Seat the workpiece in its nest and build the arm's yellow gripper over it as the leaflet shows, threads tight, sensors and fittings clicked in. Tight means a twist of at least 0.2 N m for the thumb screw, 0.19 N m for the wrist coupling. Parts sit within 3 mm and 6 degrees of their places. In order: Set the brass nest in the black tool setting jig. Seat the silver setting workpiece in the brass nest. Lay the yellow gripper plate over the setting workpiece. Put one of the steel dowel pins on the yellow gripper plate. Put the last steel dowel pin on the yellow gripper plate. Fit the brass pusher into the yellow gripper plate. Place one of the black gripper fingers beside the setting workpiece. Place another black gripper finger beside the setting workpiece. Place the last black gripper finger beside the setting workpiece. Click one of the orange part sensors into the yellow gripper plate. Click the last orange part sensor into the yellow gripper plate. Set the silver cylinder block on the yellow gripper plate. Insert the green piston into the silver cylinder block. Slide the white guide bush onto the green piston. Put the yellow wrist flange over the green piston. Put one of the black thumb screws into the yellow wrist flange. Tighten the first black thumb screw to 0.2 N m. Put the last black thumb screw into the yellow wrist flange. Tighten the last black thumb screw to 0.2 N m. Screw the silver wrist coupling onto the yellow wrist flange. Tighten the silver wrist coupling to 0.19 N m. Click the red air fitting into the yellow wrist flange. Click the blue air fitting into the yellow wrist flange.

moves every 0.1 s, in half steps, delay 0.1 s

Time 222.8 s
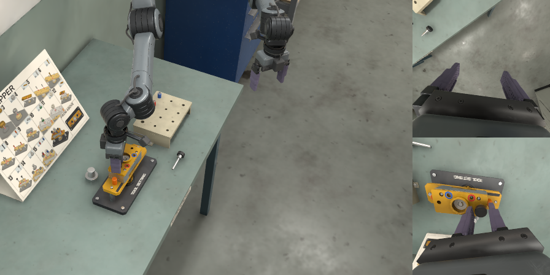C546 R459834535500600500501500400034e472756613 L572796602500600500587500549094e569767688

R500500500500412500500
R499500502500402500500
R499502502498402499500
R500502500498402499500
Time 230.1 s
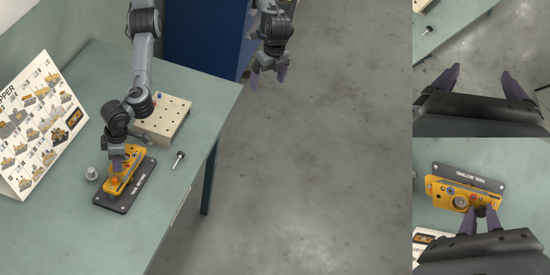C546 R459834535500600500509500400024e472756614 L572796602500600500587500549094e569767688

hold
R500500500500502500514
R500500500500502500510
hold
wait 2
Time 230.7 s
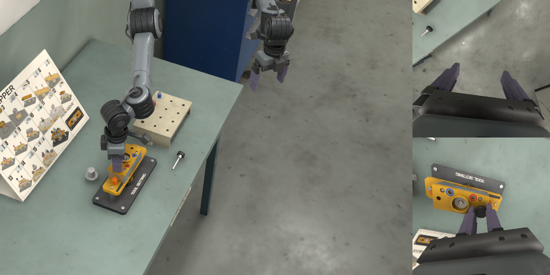C546 R459834535500600500508500400030e472756614 L572796602500600500587500549094e569767688

hold
hold
hold
R500480503499498502506
R505462506499496502500
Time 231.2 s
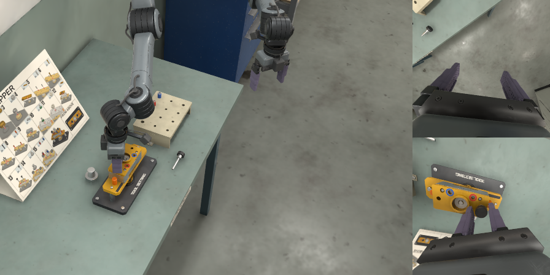C546 R459833535500600500508500400034e472757614 L572796602500600500587500549094e569767688

R519468517499486504500
R533484530500476510500
R543498543499470512500e486534548
R546504545499468512500e474540558
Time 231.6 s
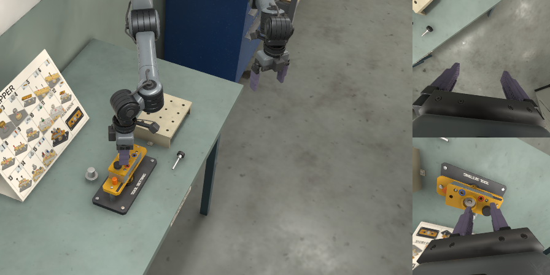C546 R465828541494600498524499403040e470762622 L572796602500600500587500549094e569767688

R548510546499466512500e474536558
R549514548497468510500
R552516547494468511500
R552518547494468511500
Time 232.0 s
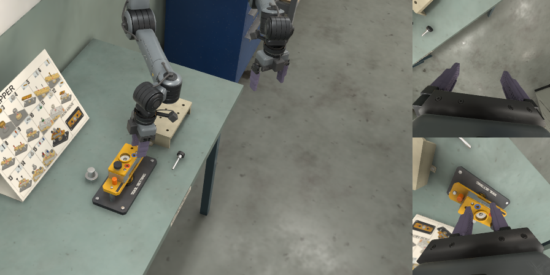C546 R476830552486599492548500412040e465769633 L572796602500600500587500549094e569767688

R550518546494468511500
R550520546493468510500
R552522544492468507500
R552524544492468507500
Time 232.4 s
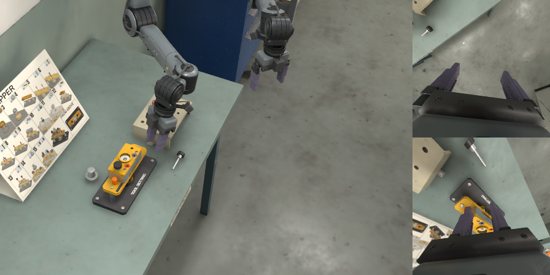C546 R488835562482597483568500427040e465773644 L572796602500600500587500549094e569767688

R552526544491468508500
R550530543491468508500
R550532543490468507500
R547534538490468507500
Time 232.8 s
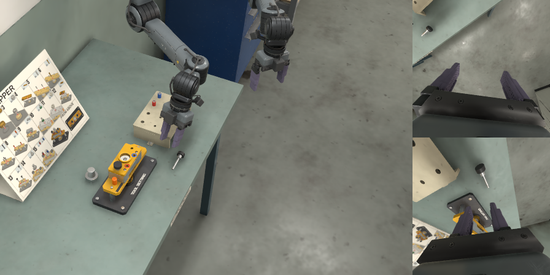C546 R499841572481594471584500446040e467775656 L572796602500600500587500549094e569767688

R540536533491472506500
R530534523492478504500
R519532517494486501500
R511526508
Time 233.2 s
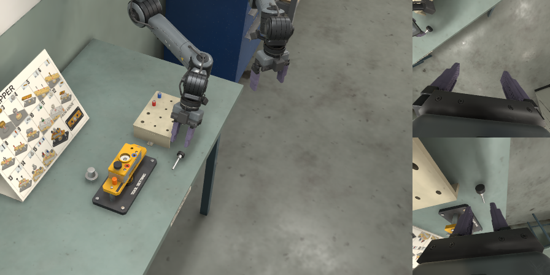C546 R506849577484591463592500461040e467775663 L572796602500600500587500549094e569767688

R505516504500498500500
hold
hold
R499500502
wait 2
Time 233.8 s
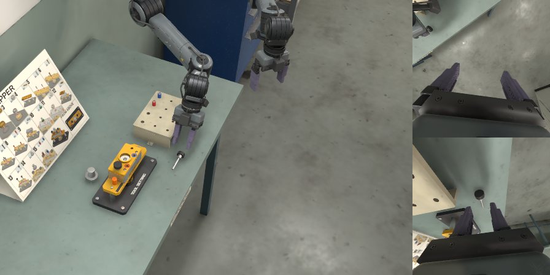C546 R507851578484591463593500462040e468775663 L572796602500600500587500549094e569767689

R500518500
R500536500
R500534500
R498524499500498500500
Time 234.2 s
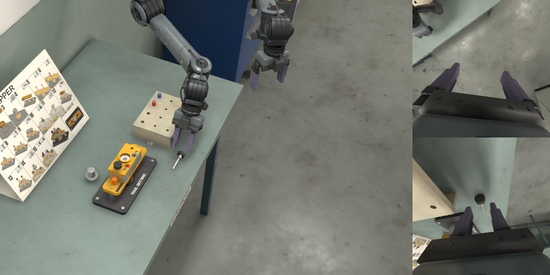C546 R507857578484591463593500462040e470775663 L572796602500600500587500549094e569767689

R500518500
R500516500
R500514500
R500514500
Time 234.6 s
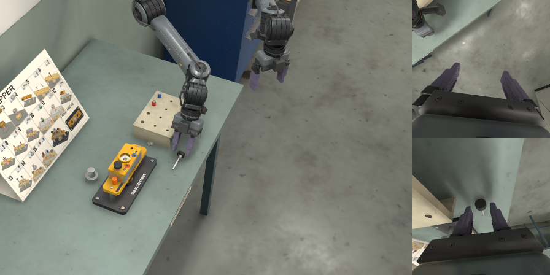C546 R507861578485591463593501463040e470775663 L572796602500600500587500549094e569767689

R500514500
R500514500
R500514500
R500512500
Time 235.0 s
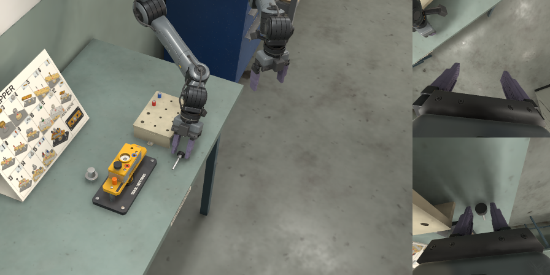C546 R507864578485591463593500463040e471775662 L572796602500600500587500549094e569767689

hold
hold
R500500500500500500460
hold
hold
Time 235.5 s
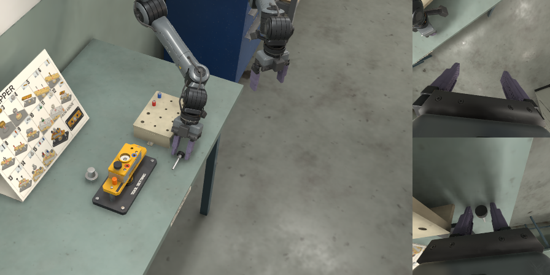C546 R507865578485591463593500463040e472774662 L572796602500600500587500549094e569767689

hold
hold
hold
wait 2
R498478499500498500500
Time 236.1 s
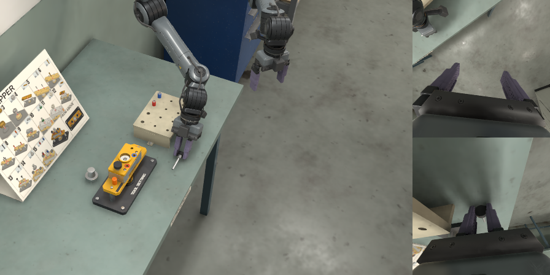C546 R507865578485591463593500463024e472774662 L572796602500600500587500549094e569767689

R496456499503492500500
R492450497511472496500
R489454494519448495500
R482456494525434497500
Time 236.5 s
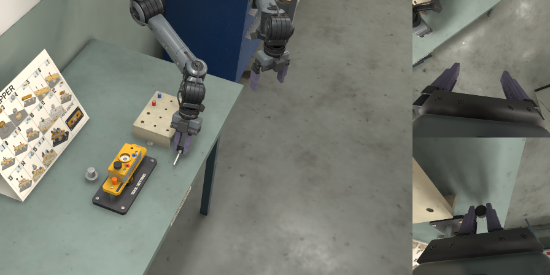C546 R506856578492594466598500478024e463776665 L572796602500600500587500549094e569767688

R479458494527430501500
R476462495528430503500
R474464495526430505500
R472464494526430509500
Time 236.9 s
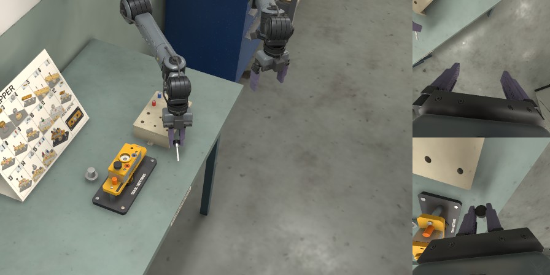C546 R502848577503598483597501524024e459776665 L572796602500600500587500549094e569767689

R469466494525430514500
R466466492522430517500
R466468492520430520500
R464470491516430522500
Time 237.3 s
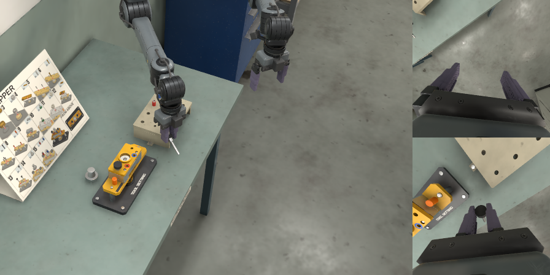C546 R494839575495600503565500576024e459775654 L572796602500600500587500549094e569767689

R464468488515430524500
R465468486511430526500
R465470483505432526500
R465472483502432527500
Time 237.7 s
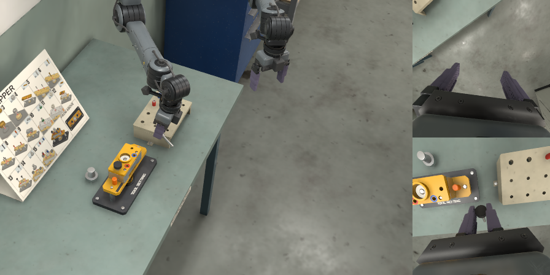C546 R486832572474596504516500599024e452773646 L572796602500600500587500549094e569767689

R465472481499430527500
R467472480495430526500
R469472479493432525500
R470474477489432524500
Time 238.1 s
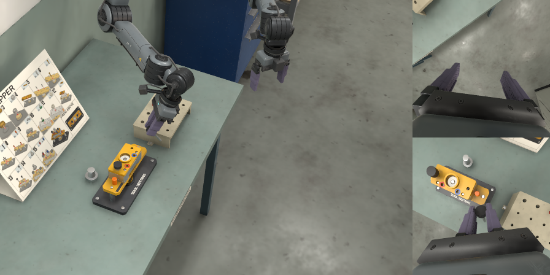C546 R478826568457588482462500593024e438769640 L572796602500600500587500549094e569767688

R474474475486432522500
R479478479485438516500
R485480481486446512500
R488484483487454510500
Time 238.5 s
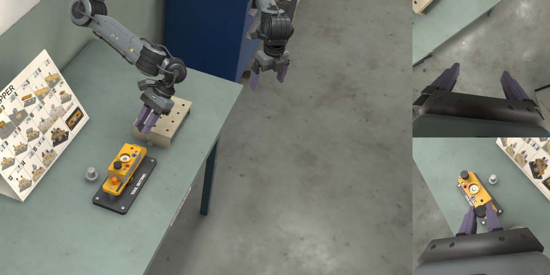C546 R473820563460578451422500563024e418755627 L572796602500600500587500549094e569767689

R491490488490466507500
R493494492493476502500
R496496495494480501500
R496494495493480502500e488434453
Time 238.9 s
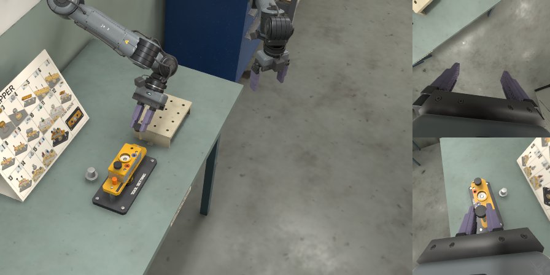C546 R471818561471572437409499541024e411738613 L572796602500600500587500549094e569767689

R495494494493480502500
R495496496493480502500e498434456
R496496495493480502500
R495498496493480502500
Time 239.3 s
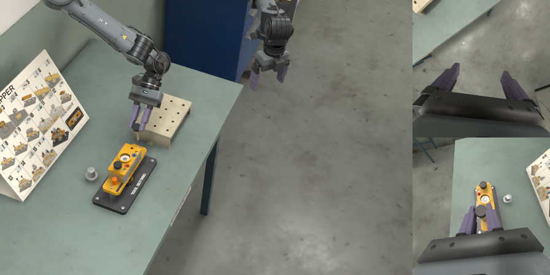C546 R470817559480567429404500527024e411723603 L572796602500600500587500549094e569767688

R495498496493480502500e519450465
R494498498493480502500
R493500500493482500500e526468472
R495496494492482501500
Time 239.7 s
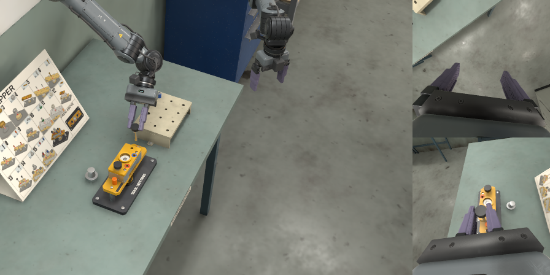C546 R469816558491563423401500512024e415713595 L572796602500600500587500549094e569767689

R495498496493480502500e525486481
R496498495490474500500e504512501
R494502495488468499500e489526514
R492506494486470499500e488526516
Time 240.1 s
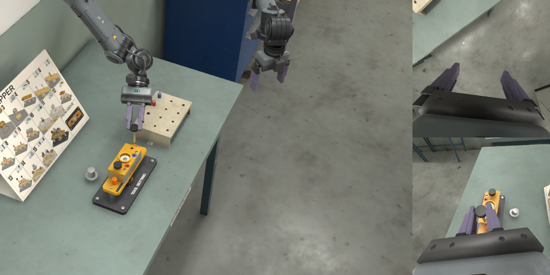C546 R468816557505558419400500494024e417714595 L572796602500600500587500549094e569767688

R498514493490482500500e493530515
R498522499496494499500e496526512
hold
hold
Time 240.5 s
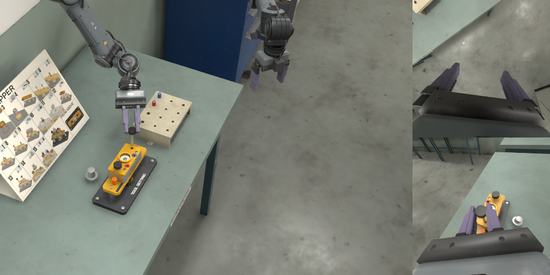C546 R468819556515553417402499482024e416719597 L572796602500600500587500549094e569767689

R498500499
hold
hold
R500502497
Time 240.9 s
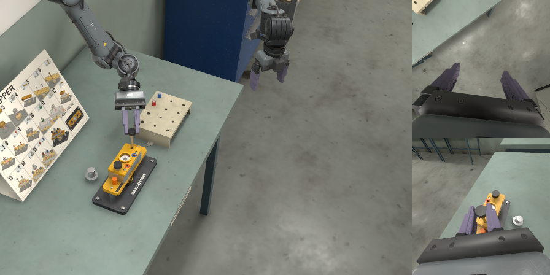C546 R467819556514553417402499482024e416719597 L572796602500600500587500549094e569767688

R500504497e492506507
R500508500e490510510
R499510502e494510508
R500510500e495508506
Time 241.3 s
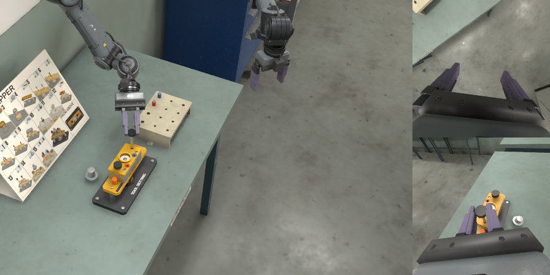C546 R467821556514553417402499483024e414721599 L572796602500600500587500549094e569767688

R501510498e495508506
R500512500e497510508
R500510500e498510506
R500510500e498510506
